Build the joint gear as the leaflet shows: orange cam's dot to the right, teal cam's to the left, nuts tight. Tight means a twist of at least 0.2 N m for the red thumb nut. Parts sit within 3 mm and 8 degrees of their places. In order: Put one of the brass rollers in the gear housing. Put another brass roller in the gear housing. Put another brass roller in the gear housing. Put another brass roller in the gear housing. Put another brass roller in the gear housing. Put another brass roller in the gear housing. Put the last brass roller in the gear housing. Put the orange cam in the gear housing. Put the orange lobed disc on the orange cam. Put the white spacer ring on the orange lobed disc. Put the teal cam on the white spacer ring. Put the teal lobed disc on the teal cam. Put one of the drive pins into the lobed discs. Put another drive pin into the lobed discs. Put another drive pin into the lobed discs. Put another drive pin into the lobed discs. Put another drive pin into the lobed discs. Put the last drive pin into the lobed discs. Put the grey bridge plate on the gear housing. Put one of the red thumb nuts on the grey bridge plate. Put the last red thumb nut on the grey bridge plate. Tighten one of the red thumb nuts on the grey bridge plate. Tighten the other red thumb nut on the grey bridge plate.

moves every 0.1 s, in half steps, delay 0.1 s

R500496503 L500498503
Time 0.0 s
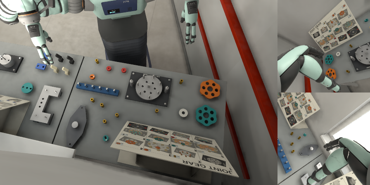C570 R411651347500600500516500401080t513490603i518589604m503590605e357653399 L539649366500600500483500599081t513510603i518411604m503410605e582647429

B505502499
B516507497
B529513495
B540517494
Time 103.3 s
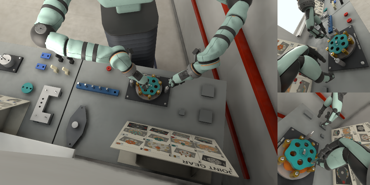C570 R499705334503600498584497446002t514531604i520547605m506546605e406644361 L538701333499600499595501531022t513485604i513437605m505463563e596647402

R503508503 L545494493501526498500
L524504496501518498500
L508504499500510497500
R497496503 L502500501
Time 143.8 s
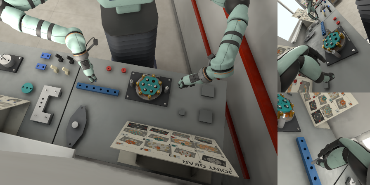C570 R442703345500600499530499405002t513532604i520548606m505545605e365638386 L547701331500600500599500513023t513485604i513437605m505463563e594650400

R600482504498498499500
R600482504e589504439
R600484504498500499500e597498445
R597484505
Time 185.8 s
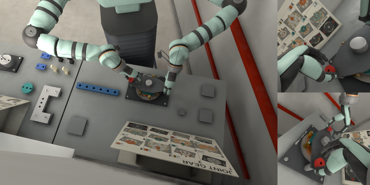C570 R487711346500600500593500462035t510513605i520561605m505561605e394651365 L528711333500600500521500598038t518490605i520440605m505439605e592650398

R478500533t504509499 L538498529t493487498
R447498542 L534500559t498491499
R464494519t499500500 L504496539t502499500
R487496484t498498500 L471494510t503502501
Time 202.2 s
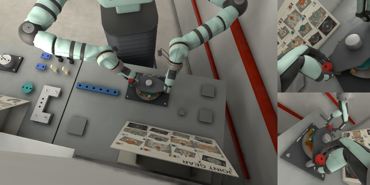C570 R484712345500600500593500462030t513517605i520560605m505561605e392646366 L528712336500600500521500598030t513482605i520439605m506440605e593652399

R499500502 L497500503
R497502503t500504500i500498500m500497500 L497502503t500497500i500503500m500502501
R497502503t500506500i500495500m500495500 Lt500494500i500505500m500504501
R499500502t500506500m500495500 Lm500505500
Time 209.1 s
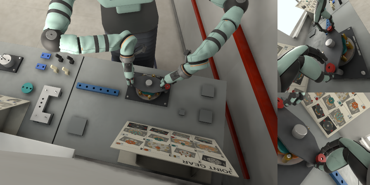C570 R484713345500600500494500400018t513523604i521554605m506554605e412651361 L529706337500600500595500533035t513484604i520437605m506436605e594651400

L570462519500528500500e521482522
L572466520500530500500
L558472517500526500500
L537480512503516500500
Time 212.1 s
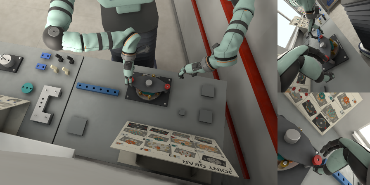C570 R483708346500600500480500402035t513515605i520564605m506563605e416646360 L549695342500600500600500505035t513484605i520437605m506437605e600646407

R450458539502476501500
R439462549500472500500
R438464550500472500500
R449472541502476501500
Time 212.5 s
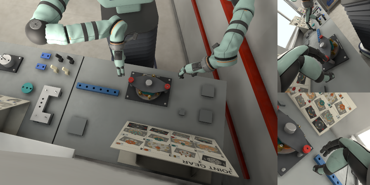C570 R472699354500600499498499400035t513515605i520564605m506563605e403640362 L549695342500600500600500505035t513484605i520437605m506437605e600646407

R467482527502484501500
R482490516502490501500
R494494508
hold
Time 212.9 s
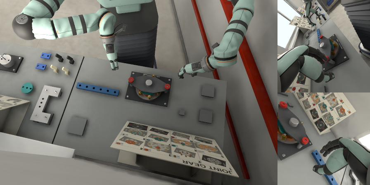C570 R466695359500600500509500400035t513515605i520564605m506563605e392638366 L549695342500600500600500505035t513484605i520437605m506437605e600646407

hold
hold
L493492502498494499500t500497500i500502500m500502500
L487488500498486499500t501488498i500506499m499506499
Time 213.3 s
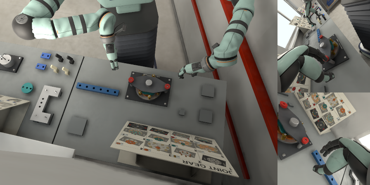C570 R466695359500600500509500400035t513515605i520564605m506563605e392638366 L549695342500600500600500506035t513484605i520437605m506437605e600646407

L475494495500476500500t500496500i500502500m500502500
L461506491500468500500t500501500
L452516489500466500500
L449522489500466500500
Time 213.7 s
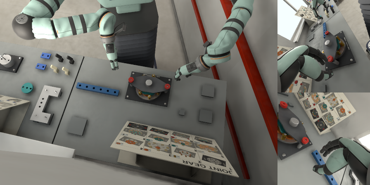C570 R466695359500600500509500400035t513515605i520564605m506563605e392638366 L543696340501600500597499526028t513480604i520440605m506440605e600645407

L448528488499468502500
L449532489497468500500e482502478
L455534492498466499500
L464532494500470500500
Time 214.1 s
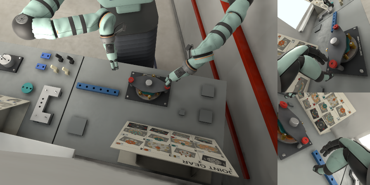C570 R466695359500600500509500400035t513515605i520564605m506563605e392638366 L532703337501600500587499549030t513481604i520439605m506439605e597646403

L477526497499480502500
L489522501497488500500
L497520503
L499516502
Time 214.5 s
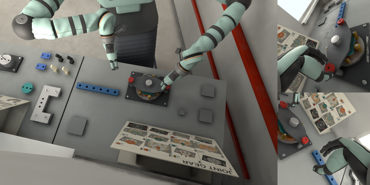C570 R466695359500600500509500400035t513515605i520564605m506563605e392638366 L527709336500600500579500561030t513481604i520439605m506439605e595647401

L499510502
hold
hold
hold
L500500503500498500500
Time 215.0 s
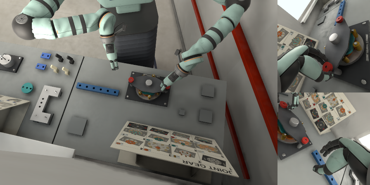C570 R466695359500600500509500400035t513515605i520564605m506563605e392638366 L527712336500600500579500561030t513481604i520439605m506439605e595649400

L499502504t500498500i500503500m500503500
Lt500496500i500505500m500505500
L499498502i500505500m500505500
Lt500496500i500505500m500505500
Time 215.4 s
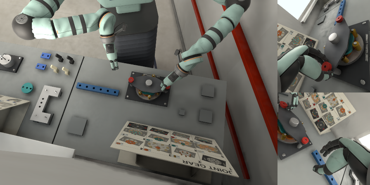C570 R466695359500600500509500400035t513515605i520564605m506563605e392638366 L527712336500600500579500562024t513479604i520443605m506443605e595649401

Lt500494499i500503499m499503499
Lt502479493i499510496m499510495
Lt504466485i498516494m499516492
Lt504463481i497518493m499518491
L499496502500502500500t504463481i497519493m499519491
L499496502500508500500
L499496502500516500500i497520492
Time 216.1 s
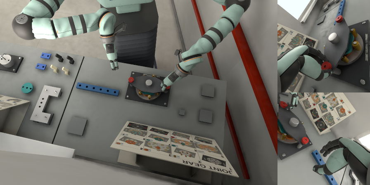C570 R466695359500600500509500400035t513515605i520564605m506563605e392638366 L528712336500600500579500561018t514476604i520446605m503445605e595649401

L499496502500518500500t503465482i496518493m502517492
L499496502500518500500t502468485i495515494m502516493
L499496502500520500500t500470486i495514494m501515493
L499496502500520500500t499473488i497513495m499514494
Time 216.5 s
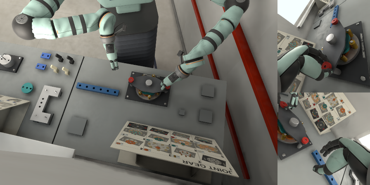C570 R466695359500600500509500400035t513515605i520564605m506563605e392638366 L527712336500600500586500550017t515476604i521447605m506445605e594651400

L500496500500520500500t499474490i498512496
L500496500500518500500t498475490m500513495
L499498502500518500500t497476490m500512495
L499498502498520499500t496477491i498512496
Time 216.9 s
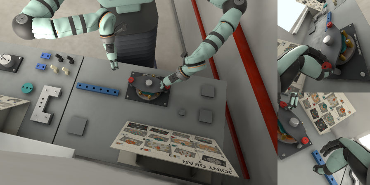C570 R466695359500600500509500400035t513515605i520564605m506563605e392638366 L527712336500600501592500539017t516476604i520447605m504446605e593653399

L500496503498520499500
L500496503500520500500t495475490
L499498502500520500500
L499496502500520500500t494475489i498513495m501513494
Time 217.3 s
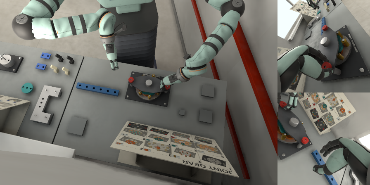C570 R466695359500600500509500400035t513515605i520564605m506563605e392638366 L528712336500600500597500523017t517476604i520446605m504446605e591655398

L499496502500520500500
L499498502500520500500
L502496501500520500500t493473488i498514495
L502496501500518500500t493471487m500514494
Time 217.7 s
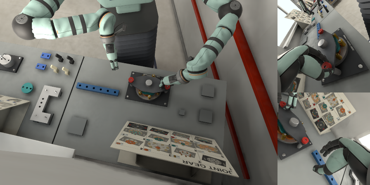C570 R466695359500600500509500400035t513515605i520564605m506563605e392638366 L527712336500600500600500509017t517476604i520447605m505446605e589657396

Li498515495
L499496502498504499500
Lt492471487
hold
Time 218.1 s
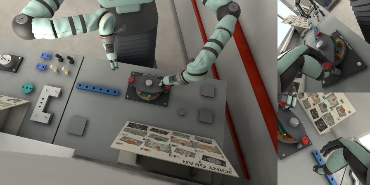C570 R466695359500600500509500400035t513515605i520564605m506563605e392638366 L528712336500600500600500501017t517476604i520447605m506445605e588657395

L502496501501502498500t491473488i499513495m499513494
L502496501501508498500t490474489
L499496502500514500500t490475490i498512496m499513495
L499496502500516500500i498511496
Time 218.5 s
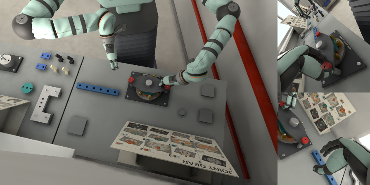C570 R466695359500600500509500400035t513515605i520564605m506563605e392638366 L528712336500600500600500499017t516476604i521447605m506445605e587657395

L500496500500516500500
L500498500500518500500t490476489i498510496
L499496502500518500500
L499496502498516499500t489477490
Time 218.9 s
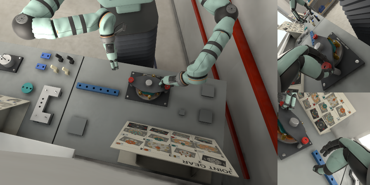C570 R466695359500600500509500400035t513515605i520564605m506563605e392638366 L528712336500600500599500487017t516476604i521447605m505445605e585658393

L498498499498516499500t490473488i498512496m500514493
L498496499500512500500t491471486i498514495m499516492
L498496499t491470485
Lt491471486i498512496e494492495
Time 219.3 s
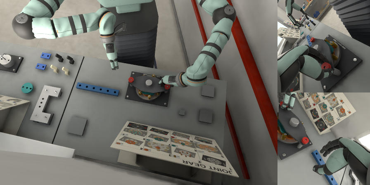C570 R466695360500600500509500400035t513515605i520564605m506563605e392638366 L528712337500600500597500477016t516475604i520448604m506444605e583658392

Li498510497m500518492
Lt491473487i498509497
Lt496480492i498507497m500514494
Lt497493498i499502499m500505498
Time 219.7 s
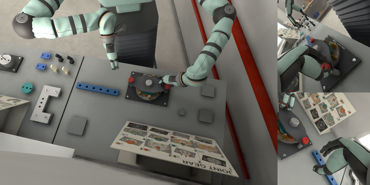C570 R466695360500600500509500400035t513515605i520564605m506563605e392638366 L528712337500600500597500477015t515475604i520450605m505444605e583657392

Lt499500500i500499500m499500500
Lt499501500m500499500
Lt498501500i500499500m500498500
Lt498501500i500499500m500497500
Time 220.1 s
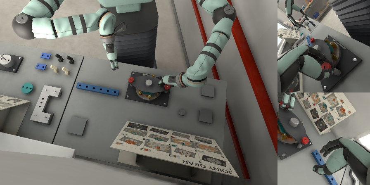C570 R466695359500600500509500400035t513515605i520564605m506563605e392638366 L528712337500600500597500476020t517477604i521447605m504443606e583657391

Lt497505500i500494500m500494500
Lt496507500i500491500
Lt496507500i499491500m501497500
Lt498503500i499496500
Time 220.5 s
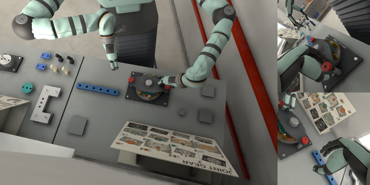C570 R466695359500600500509500400035t513515605i520564605m506563605e392638366 L527712336500600500597500476033t514483604i521439605m504437606e583657391

L500494503
L500486503
L500474503
L509460505
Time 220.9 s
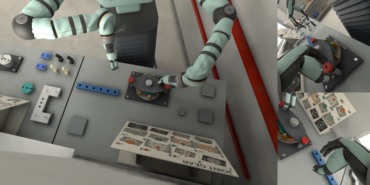C570 R466695359500600500509500400035t513515605i520564605m506563605e392638366 L528710336500600500597500476036t512485604i520437605m505437606e583657391

L522450508
L544452513
L564458519
L573464521
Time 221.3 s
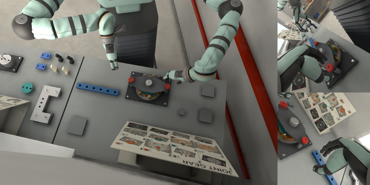C570 R466695359500600500509500400035t513515605i520564605m506563605e392638366 L535701338500600500597500477036t512485604i520437605m505437606e587652394

L569468520
L550476515
L531484510501500498500
L513492506
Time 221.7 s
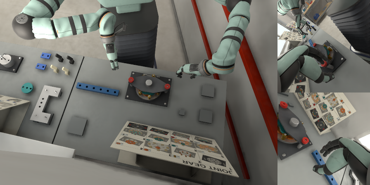C570 R466695359500600500509500400035t513515605i520564605m506563605e392638366 L548695341500600500597500477036t512485604i520437605m505437606e595648401

hold
hold
L499496502
hold
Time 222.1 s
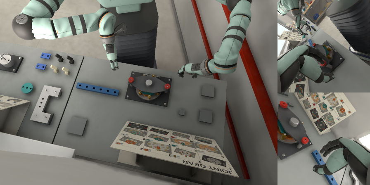C570 R466695359500600500509500400035t513515605i520564605m506563605e392638366 L549695342500600500597500477036t512485604i520437605m505437606e596647401

hold
hold
hold
hold
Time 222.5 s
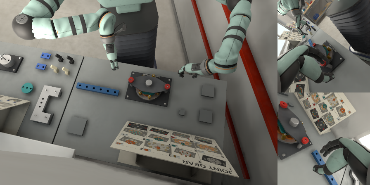C570 R466695359500600500509500400035t513515605i520564605m506563605e392638366 L549695342500600500597500477036t512485604i520437605m505437606e596647401

done
